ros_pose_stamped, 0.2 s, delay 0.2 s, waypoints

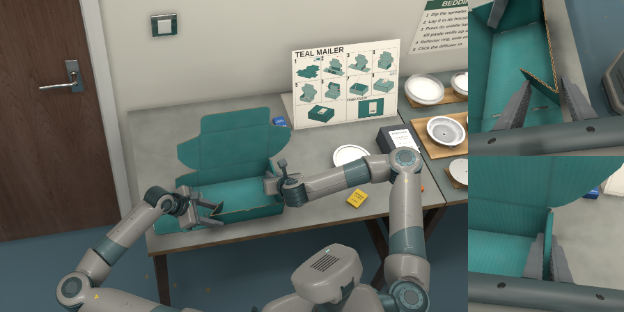R 683 -66 43, 77 1 -64, 1 -100 0, 9. L 555 154 45, 11 -71 -70, -99 -1 -14, 54. Base. Camera -414 402 1623, 60 -18 -78, -23 -97 5
right_pose: {position: {x: 0.6832, y: -0.0664, z: 0.0434}, orientation: {x: -0.905, y: -0.006, z: -0.425, w: 0.004}}
right_gripper: {position: 0.0089}
left_pose: {position: {x: 0.5550, y: 0.1543, z: 0.0455}, orientation: {x: 0.636, y: -0.667, z: 0.318, w: 0.221}}
left_gripper: {position: 0.0536}
base: {forward: 0.0000, left: 0.0000, turn_left: 0.000}

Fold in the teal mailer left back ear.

right_pose: {position: {x: 0.6831, y: -0.0664, z: 0.0427}, orientation: {x: -0.906, y: -0.005, z: -0.423, w: 0.007}}
right_gripper: {position: 0.0050}
left_pose: {position: {x: 0.6051, y: 0.2486, z: 0.0567}, orientation: {x: 0.752, y: -0.533, z: 0.262, w: 0.286}}
left_gripper: {position: 0.0566}
base: {forward: 0.0005, left: -0.0005, turn_left: 0.000}
